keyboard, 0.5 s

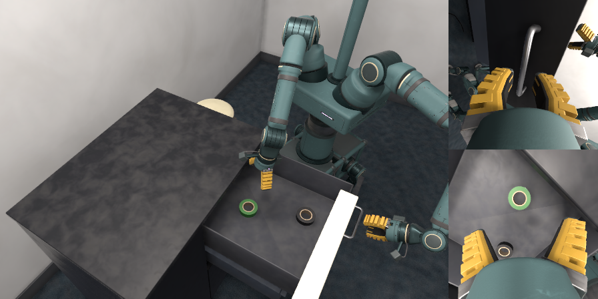R 119 950 741, -19 98 -4, -29 -1 96, 83. L 491 1021 575, -78 42 47, -36 -91 22, 32. Camera 1146, -1 74 68, 100 1 0

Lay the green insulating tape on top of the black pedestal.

R> a15 f104 s14 k1 e7 j3 x1 L> x2
